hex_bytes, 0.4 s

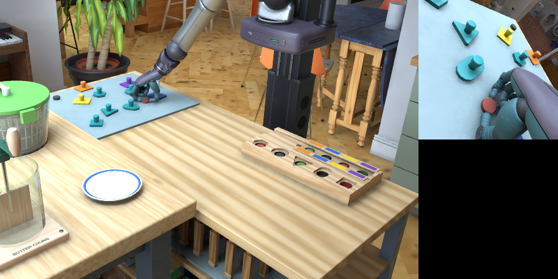R -207 747 1726, -1 100 0, -100 -1 0, 14, tips 17 26 107, 17 66 108, 6 43 74, -10 40 66, -21 39 59. Base. Camera 751, 2 46 89, 100 -4 0

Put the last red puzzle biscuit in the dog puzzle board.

8008008008087FA803E138018107F48107E08028077FF7F2800800800800800800800800800
